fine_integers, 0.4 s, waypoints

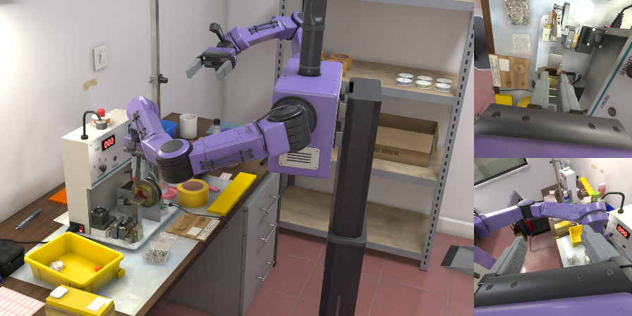R 362 -32 529, 26 92 -30, 95 -30 -10, 94. L 534 76 223, 8 -1 -100, 98 -17 8, 18. Base. Camera -54 1572 1007, 17 -89 -41, -98 -20 4
36243,-3217,52862,-17003,-11508,-11576,9400,53442,7587,22255,23603,19801,773,1799,0,0,0

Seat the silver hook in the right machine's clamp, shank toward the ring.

36359,-3275,52766,-17012,-11503,-11574,9400,52558,9854,15255,24032,20174,-50,1856,7,0,4
